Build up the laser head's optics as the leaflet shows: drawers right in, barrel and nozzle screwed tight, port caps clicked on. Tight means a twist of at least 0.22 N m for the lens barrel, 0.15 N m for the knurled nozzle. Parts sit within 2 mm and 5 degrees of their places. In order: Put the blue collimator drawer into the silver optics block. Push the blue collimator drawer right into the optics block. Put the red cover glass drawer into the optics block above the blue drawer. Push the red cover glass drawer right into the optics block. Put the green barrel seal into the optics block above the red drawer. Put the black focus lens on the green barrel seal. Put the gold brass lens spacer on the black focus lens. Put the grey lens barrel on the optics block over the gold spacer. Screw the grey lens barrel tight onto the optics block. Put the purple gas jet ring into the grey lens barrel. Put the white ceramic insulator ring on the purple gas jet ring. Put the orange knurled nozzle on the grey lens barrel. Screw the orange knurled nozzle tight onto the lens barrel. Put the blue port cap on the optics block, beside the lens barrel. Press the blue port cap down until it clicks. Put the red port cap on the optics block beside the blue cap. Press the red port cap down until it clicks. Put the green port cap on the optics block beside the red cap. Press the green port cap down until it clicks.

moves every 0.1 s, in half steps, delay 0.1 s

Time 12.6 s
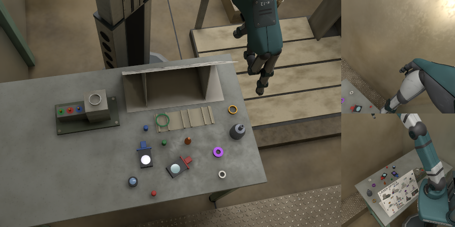C568 R542623323501600500525500403072t515488623i516605624m506544574e511614425

hold
hold
R494516499500502500500t500510501i500490501
R488538500500504498500t500512501i500489501
R480560502500508498500t500514501i500487501
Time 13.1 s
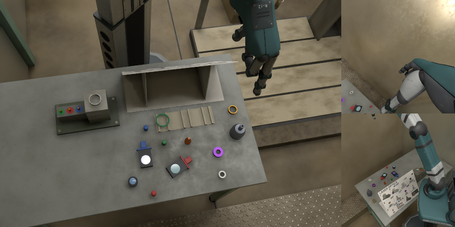C568 R541629323501600500523500403057t515498624i516595625m506544574e510612428

R472580502499510496500t500505501i500495501
R465604501501512496500t500514501i500485501m500500498
R461620500501512496500t500505500i500495500m500500499
R459626500499514496500t500514500i500487500m500500498
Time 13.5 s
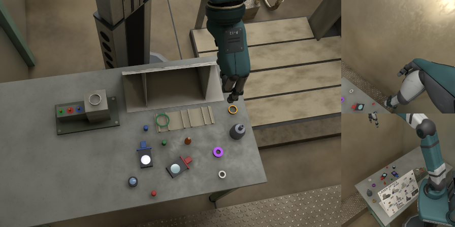C568 R534653323505600500514500401040t515509625i516584626m506544573e506607437

R458628503499514496500t500496499i500506499m500500501
R456626505501514496500
R458626504501514496500
R458626504499514494500m500500501
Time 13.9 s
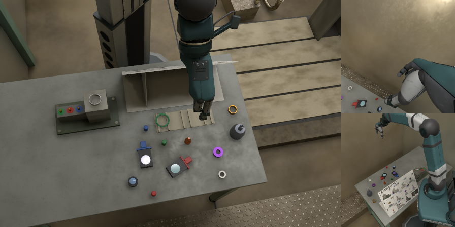C568 R525681324508600500504500400046t515505624i516589625m506544574e503606438

R458628504499514494500
R456626507499514496500
R458628506499514496500
R458628506499514494500
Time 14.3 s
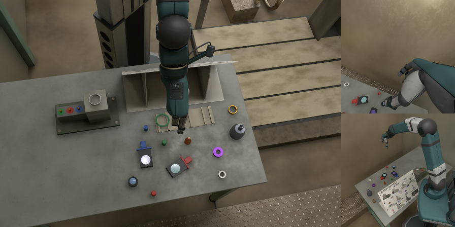C568 R516709325512599498493499400047t515505624i516589625m506544574e502610431

R458628506499514494500
R459626508499514494500
R459626508499514496500
R459628510499514496500
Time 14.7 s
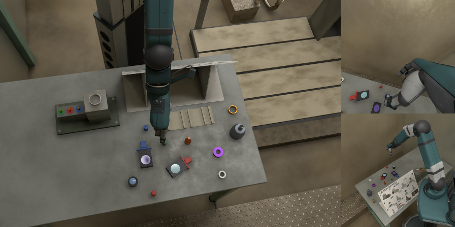C568 R508737327516599496482499402047t515505624i516589625m506544574e500618418

R459628510499514494500
R459628510499514494500
R461628510499514496500
R462628512499514494500
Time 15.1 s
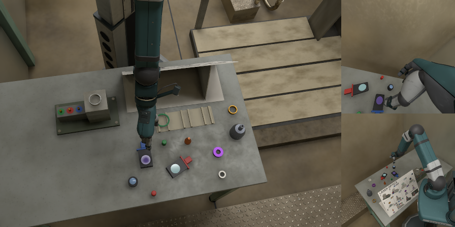C568 R501762329519598495473500404047t515505624i516589625m506544574e496634403

R464626512497514495500
R467622511497512496500
R471614508497510496500
R481598506500508498500
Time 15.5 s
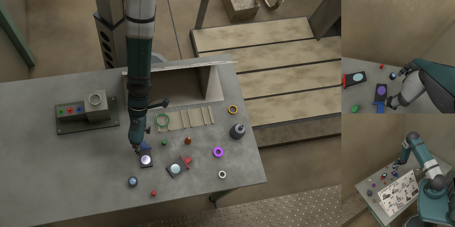C568 R494789331522597492464500407047t515505624i516589625m506544574e492656392

R489580504500504498500
R494556501
R498536500
R498518500
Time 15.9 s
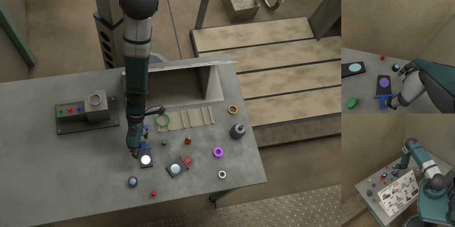C568 R493803331522597491462500408047t515505624i516589625m506544574e491668389

hold
R500500498
hold
R500500500
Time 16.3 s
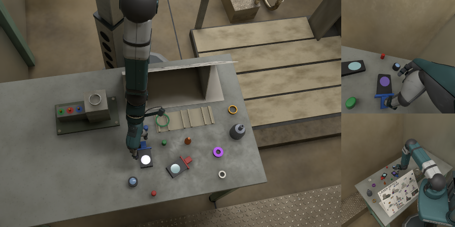C568 R493804331522597491462500408047t515505624i516589625m506544574e491669389

hold
hold
R505514495497504496500t500489500i500511500
R508532490496506493500t500487500i500513500
R508550490497506495500
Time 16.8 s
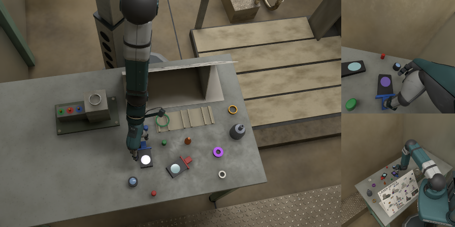C568 R494807330524596489460500409061t515496625i515599625m506544574e491673388

R507556493497506495500
R503548495
R500534498
R500518500
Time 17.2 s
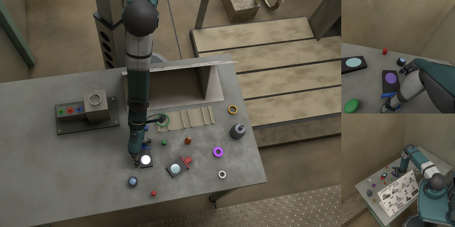C568 R495818329526596487457500410066t515492624i516602625m506544574e492684387

R500506502
R500502500
hold
hold
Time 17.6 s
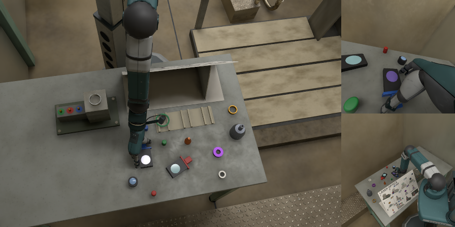C568 R495818329526596487457500410066t515492624i516602625m506544574e492685387

hold
Rt500505500i500494500
hold
Rt500505500i500495500
hold
Rt500505501i500494501m500500499
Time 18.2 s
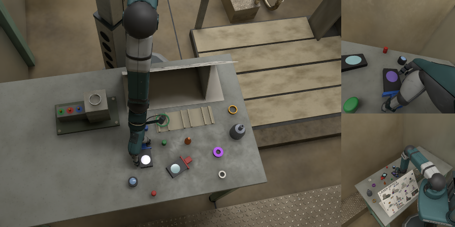C568 R495818329526596487457500410058t516496624i516595625m506544574e492684387

Rt500506501i500493501m500500497
R500500498500498502500
R499500494503494505500t499505500m500500497
R498502488504488509500m500500497
R497502484505482515500t499501500m500500497
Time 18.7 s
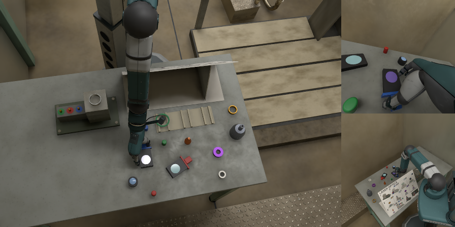C568 R495818328524596490460500408050t516502625i516589626m506544571e492684387

R498502480506476519500
R497502474507470523500t499500500i499503500
R496500472505466525500t499499500i499503499m500500502
R498500470504462528500m500500503
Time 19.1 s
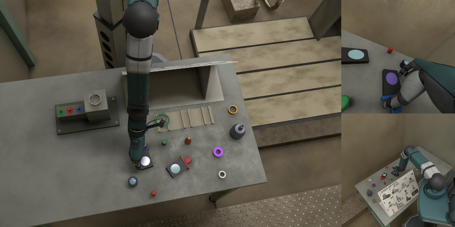C568 R493818323508600498483500402052t515500625i515590626m506544569e492685387

R498500470504462528500t500501500i501500500m500500503
R499500474501466524500i501500500
R500502480498472521500
R499502484499476516500t500499500i500504500m500500503
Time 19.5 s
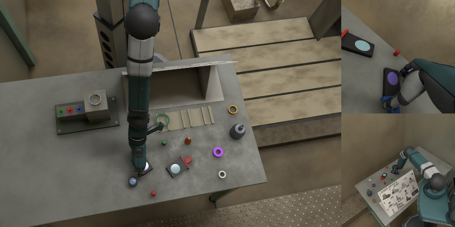C568 R492818317489599499509499400052t516500625i515590626m506544572e493688387

R500500500500502500500i500506500
hold
hold
R500500502500500500500i500499500
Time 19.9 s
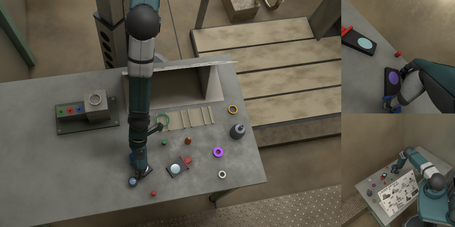C568 R492818317490599499508499400056t515499625i515596626m506544574e493688387

hold
R500500500t500496500i500502500
Rt500492500i500506500
hold
Rt500498500
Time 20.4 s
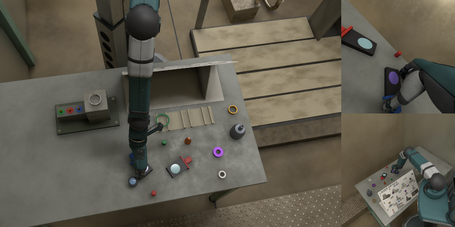C568 R492818317490599499508499400064t515493625i515600625m506544574e493688387

R500498500
R500486500
R500468500
R497474505500498502500
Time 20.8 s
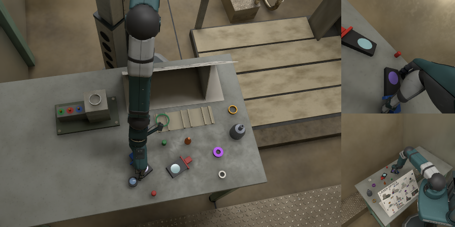C568 R492815317490599498508499400064t515493625i515601625m506544574e493684387

R492494512501494506500
R492514510
R496526503500498502500
R500524502
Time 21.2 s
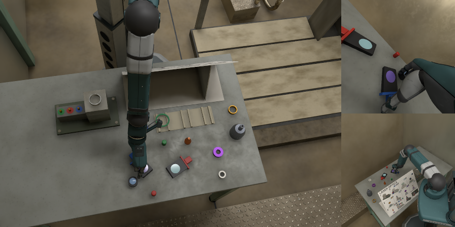C568 R490817319487599499511500401064t515493625i515601625m506544574e493685387

R500512502
R500504500
hold
hold
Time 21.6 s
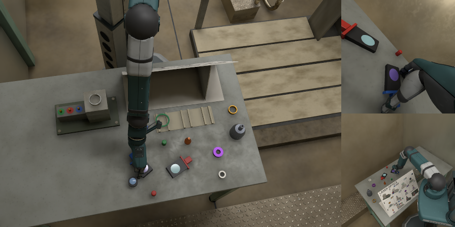C568 R491818319487599499511500401064t515493625i515601625m506544574e493687387

Rt500501500i500499500
Rt500505501i500495501m500500498
Rt500507502i500493502m500500497
R503500495500498502500m500500497
R506500491498494502500m500500497
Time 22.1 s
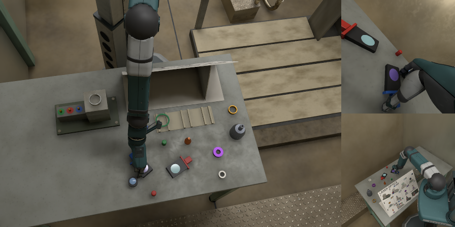C568 R491818318486599498513500401056t515499626i515594627m506544571e493687387

R510500488499492504500t500502500m500500497
R513502485499488506500m500500497
R514502487499488506500m500500497
R510500490499490506500i500501500m500500497
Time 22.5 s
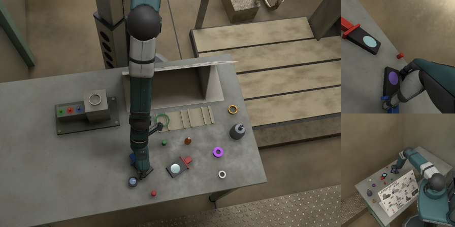C568 R493818315482598496520500402054t515499626i515593627m506544568e495688387

R507502493
hold
hold
Rt501500500
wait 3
R500500500
R500494500
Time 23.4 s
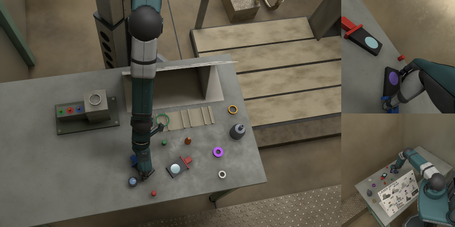C568 R494818315481598496522500402055t515499626i515594627m506544566e495689387

R500478500i500502500m500500501
R500468500t500494499i501507498m500500504
R500478500m500500506
R500504500m500500506
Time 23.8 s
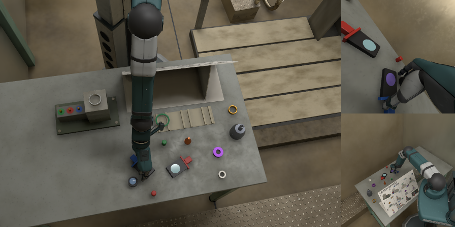C568 R494814315481598496522500402060t515496625i515598626m506544569e495684387

Ri500502500m500500505
hold
Rm500500501
hold
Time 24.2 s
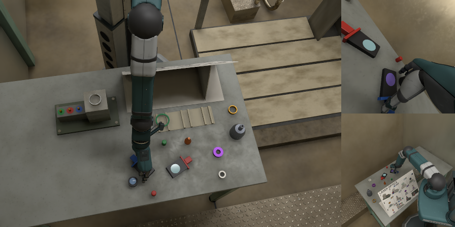C568 R494815315481598496522500402064t515493625i515601625m506544574e495685387

R500496500500502498500t500503500i500495500
R498482502494524483500t500511500i500488500
R495468505488550462500i500488500
R491474508484564450500t500509500i500496500
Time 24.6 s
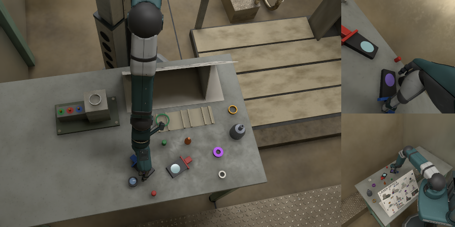C568 R494812315490599495509496400053t515500625i516592626m506544574e494682387

R491490508483566444500t500503500i500497500
R492504510482566440500t500500499
R492510512481564438500t500508500i500490500m500500498
R494522511483556444500t500501500i500498500m500500499
